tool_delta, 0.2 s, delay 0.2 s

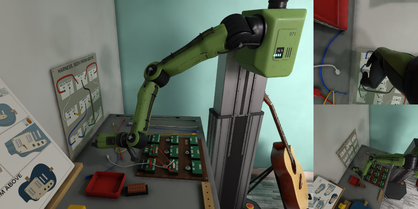R -257 518 796, -39 46 80, -92 -18 -35, 10, tips 17 29 106, 18 65 108, 6 43 74, -10 40 66. Base. Camera 1412, -1 38 92, 100 2 0

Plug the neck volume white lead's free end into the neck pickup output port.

R485489506506491506501i500500500m500500500r500500500 B500500500
